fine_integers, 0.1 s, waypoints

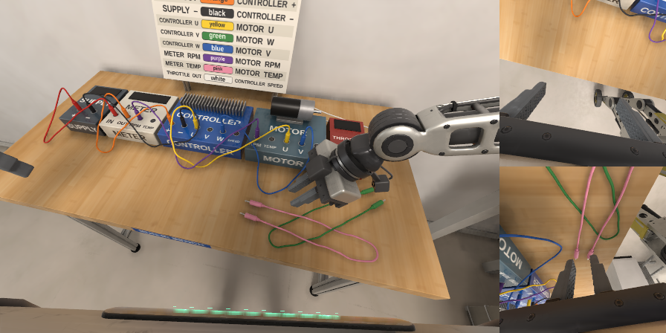R 321 -90 91, -4 52 -85, -100 -7 0, 24. L 294 429 216, 20 -3 -98, -15 -99 0, 110. Base. Head 2 54. Camera 113 3 481, 58 2 -81, 3 -100 0
32052,-8950,9068,-19888,18464,5569,2360,29420,42892,21590,31004,-2284,3095,11000,0,0,0,337,9497

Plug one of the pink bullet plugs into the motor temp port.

31968,-6452,7068,-17818,19330,5765,2360,29500,42792,21611,31051,-2145,3043,11000,-1,-1,3,285,9496
